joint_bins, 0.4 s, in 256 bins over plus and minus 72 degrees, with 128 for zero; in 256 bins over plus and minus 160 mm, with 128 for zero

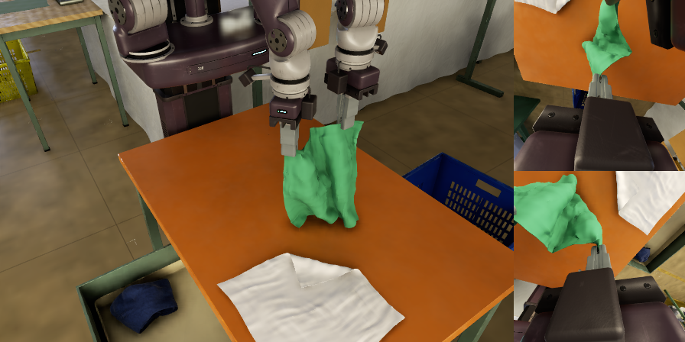R joints -16 43 -4 104 0 37 -22, 477 -71 1028, 1 1 -100, 61 -79 0, 2. L joints -17 45 -9 101 1 42 -73, 489 60 1050, 1 -1 -100, -100 -2 -1, 2. Torso joints 805. Base. Camera 992 -461 1481, -67 41 -62, 54 84 -3

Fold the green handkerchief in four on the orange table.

138 105 134 157 128 116 84 8 114 111 134 151 127 117 141 8 128 128 128 128
